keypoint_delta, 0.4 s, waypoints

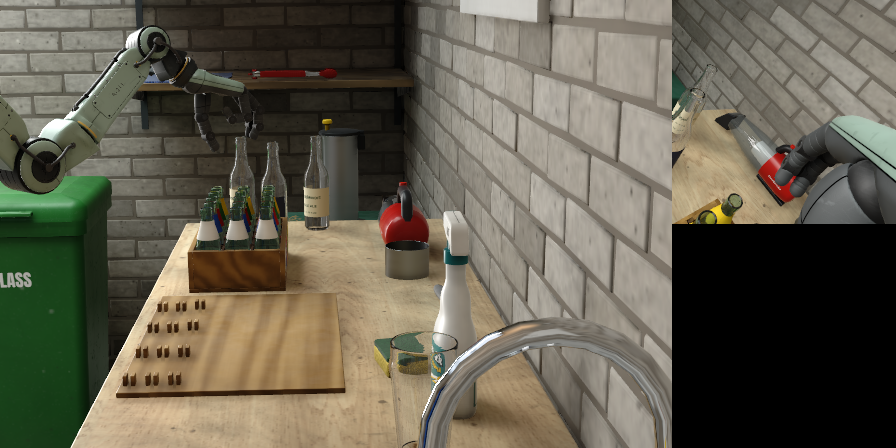R -219 291 2162, 22 97 10, 87 -24 42, 65, tips 19 14 149, 31 98 150, 8 98 150, -14 49 80. Base. Camera 1466, 0 22 98, 100 1 0

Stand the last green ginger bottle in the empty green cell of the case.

R498500500496501497504499501t500500500i500500500m500500500r500500500 B500500500
